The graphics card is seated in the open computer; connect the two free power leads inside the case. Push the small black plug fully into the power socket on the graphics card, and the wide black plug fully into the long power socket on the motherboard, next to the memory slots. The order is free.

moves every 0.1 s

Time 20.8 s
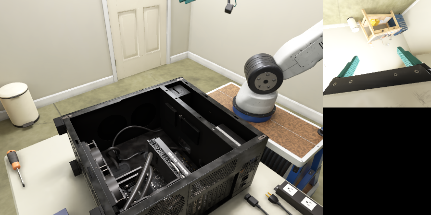C537 R519545468409538514476476406110

R500500500500500500460
R498502497498501500460
R494506493494503499460
R490511488490505499460
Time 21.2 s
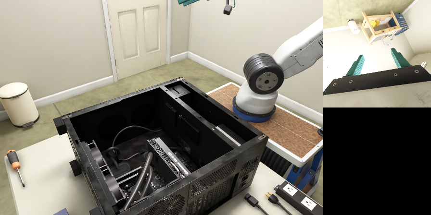C537 R517547466409540515472471408068

R486516483486506499500
R483518479483508498500
R481520476480510498500
R479522473479511498500
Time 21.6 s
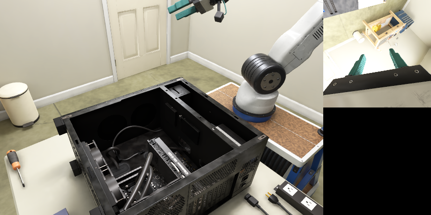C537 R509555457412546515460449424068

R477525471478512498500
R476527470476513498500
R475527469475514497500
R474528468475516497500
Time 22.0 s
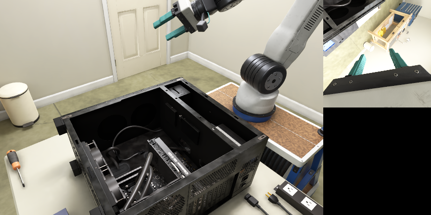C537 R498567443418555515445429456068

R474529467475517497500
R475528467476517497500
R475529468477517497500
R475529469478517496500
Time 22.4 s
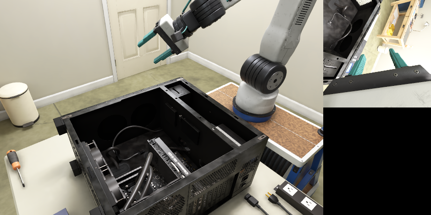C537 R487580429424564515436423499068

R475532468479518494500
R475536467480519491500
R476538466482519488500
R477538467483519487500
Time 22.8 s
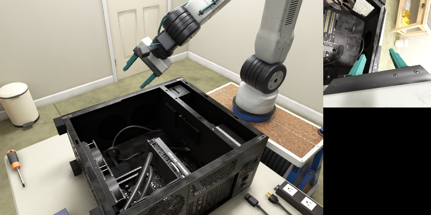C537 R476596414439578515431439539068

R476539467485519487500
R476539467486520487500
R478540468487520488500
R481542472489519489500
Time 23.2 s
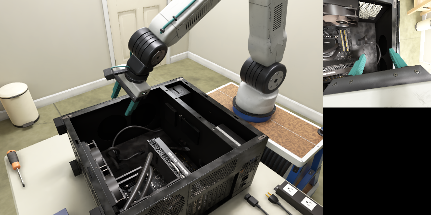C537 R466614400460591513439463570068

R485544481491515491500
R491545490494511494500
R496547497496508496500
R498549500497506497500
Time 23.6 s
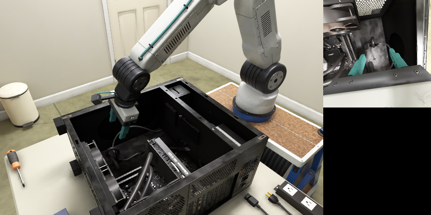C537 R463634396470595511449475582068

R498547501498505497500
R499545501498505497500
R499535501498504498500
R500523501499503499500
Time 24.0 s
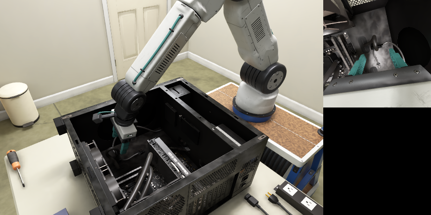C537 R462652397475596510454479586068

R500512500
hold
R500500500
hold
hold
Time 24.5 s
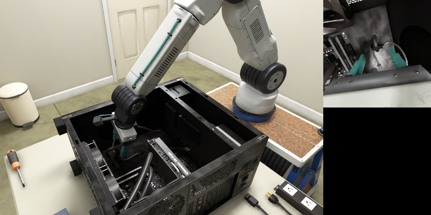C537 R462654397475596511454479586068

R499506501500500498492
R497513503501501497500
R496521505502502495500
R496526505503502494500
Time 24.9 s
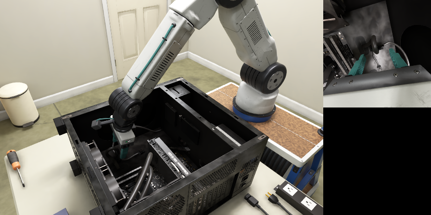C537 R461659398480597512455480587068

R495526505502502496500
R496521504501501498500
R498513503
R499507501
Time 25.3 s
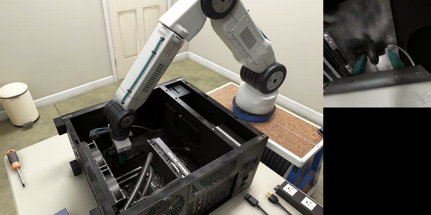C537 R459669400484598515455480587060

R497502499
R496500497
hold
R499500499
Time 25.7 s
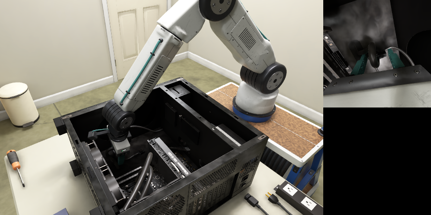C537 R458669399484598515455480587060

R500500500500500500460
R500500500500500500460
R500500500500500500460
R500500500500500500460
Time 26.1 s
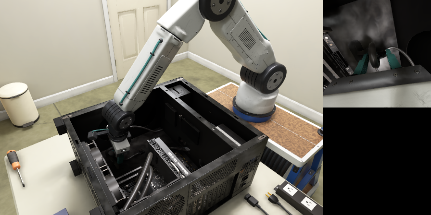C537 R458669399484598515455480587050

R500500500500500500490
R500500500500500500490
R501500500500500500490
hold
R500500500
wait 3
R502498499500503500500
R504495498499506499500
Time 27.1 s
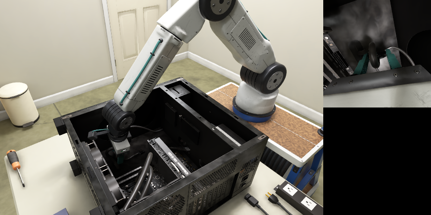C537 R458669399484598515457480588050

R506493498498511499500
R508493497497516499500
R510494496497518499500
R510495496496519499500
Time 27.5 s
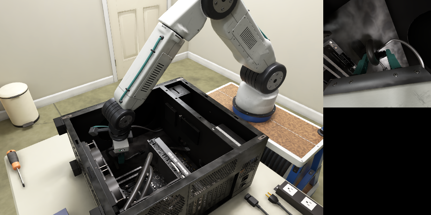C537 R462667397489598514476483596050

R509496495496521499500
R509497495496521498500
R509497493496521498500
R507497491496522498500
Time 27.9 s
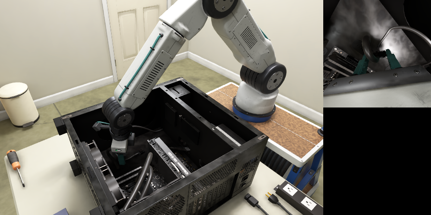C537 R465666395495599511507489599050

R507497490496522498500
R506498490496521498500
R505498488496521498500
R505499487496522498500
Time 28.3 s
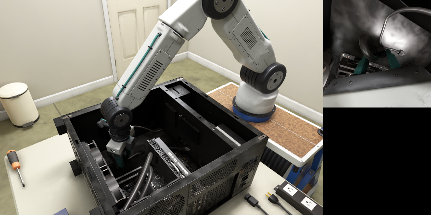C537 R467666391500600506538494592050

R504499487496522498500
R502500486496522498500
R501501485496521498500
R500501484495521498500
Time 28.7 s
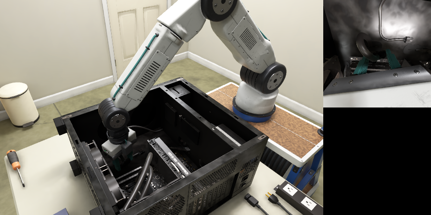C537 R467666386503600501565497576050

R498501484495520498500
R497502484496518498500
R498502486497513499500
R499501489497508499500
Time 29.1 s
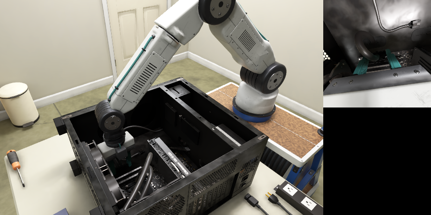C537 R465666381505600496582499557050

R501501493498505499500
hold
R502501495
hold
hold
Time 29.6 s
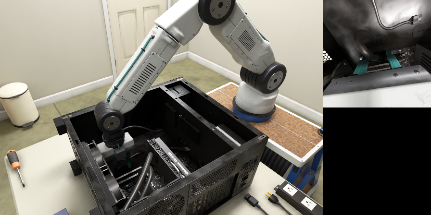C537 R465666380505600495584499554050

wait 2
R502502495
R503502493
R505502491498500500500
R506502489
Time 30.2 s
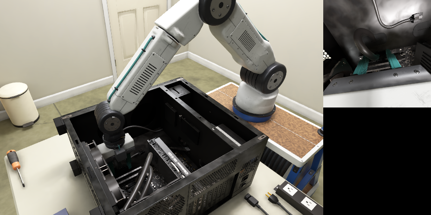C537 R465666379505600494584499554050

R507503488
R507503488498501499500
R506503490
R505503492
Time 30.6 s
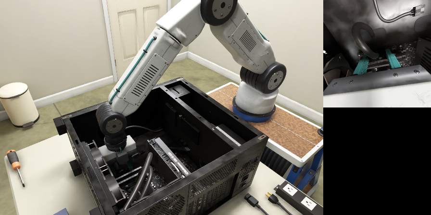C537 R467666376505600493585500553050

hold
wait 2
R503503495
R503504495499500499500
R503505495
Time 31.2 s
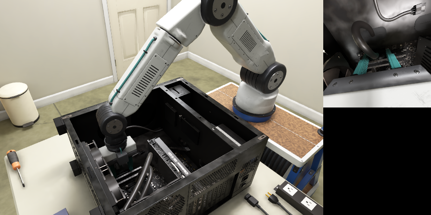C537 R467666376505600494585499553050

R503505495
R503505495
R504505495
R504505494
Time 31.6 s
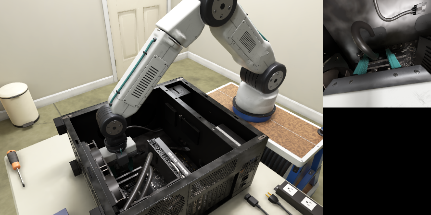C537 R467667376505600494585499553050

hold
R504505494
R504506494
hold
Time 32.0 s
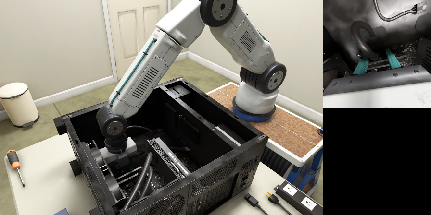C537 R467668376505600494585499553050

hold
hold
R504506494
R504508494
R503510494
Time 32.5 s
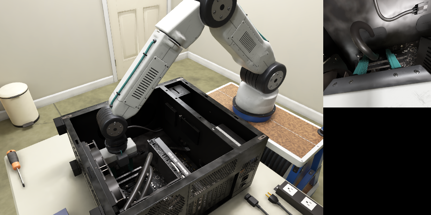C537 R467668376505600494585499553050

R504511494
R504512494
R504514494
R504516494
R500501499500500500500
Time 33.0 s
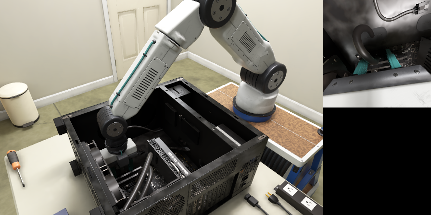C537 R467669376505600494585499553050

hold
hold
hold
hold
hold
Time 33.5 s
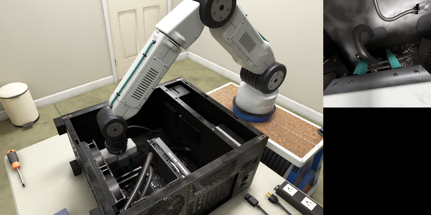C537 R467669376505600494585499553050

hold
R500500499
R500499499
R500498499
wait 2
R500499499500500500510
R500500499
hold
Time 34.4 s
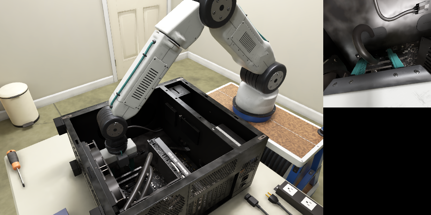C537 R467669376505600494585499553060

hold
hold
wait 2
R500496501
R499490502
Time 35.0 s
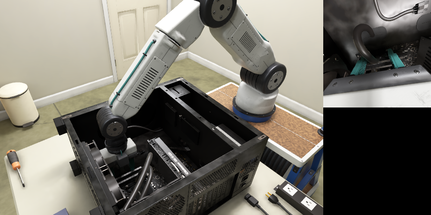C537 R467668376505600494585499553060

R500480505500499500500
R501472508500497500478
R503466514500491500500
R505466519500484500500
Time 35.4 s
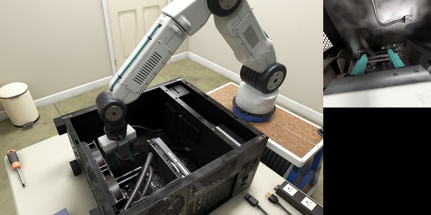C537 R467657379505600494581499559060

R505472518499475501500
R505481513498466502500
R505488510498460502500
R505491508498456502500
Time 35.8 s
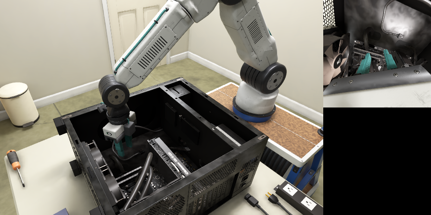C537 R470647386506600494536504593038

R505494507499455502500
R505494506498455502500
R505494506498455501500
R505494507498455501500
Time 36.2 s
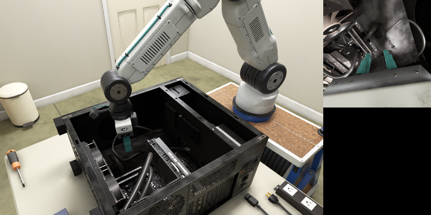C537 R472644389507600495469507595038

R505494507497454502500
R504495506497454502500
R504496505498456501500
R504498505498457501500
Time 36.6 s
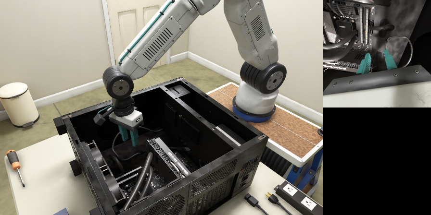C537 R474642392508600496416509553038

R505499506497456501500
R505500505497455501500
R505500505497455500500
R505500505497455500500
